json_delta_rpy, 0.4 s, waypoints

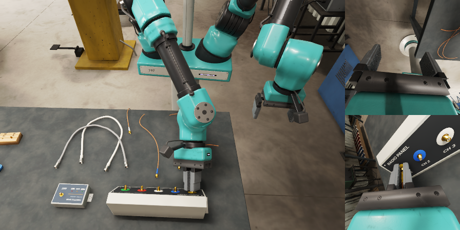R 788 92 66, 81 9 -58, -23 -86 -45, 7. L 566 314 149, 0 0 -100, 0 -100 0, 94. Camera 1048 82 633, -67 -10 -74, -14 99 -1

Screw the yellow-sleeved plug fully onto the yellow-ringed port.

{"right": {"position": {"x": 0.1, "y": 0.3, "z": -0.1}, "rotation": {"roll": 25.1, "pitch": 6.8, "yaw": -17.2}, "grip": 0.24}}
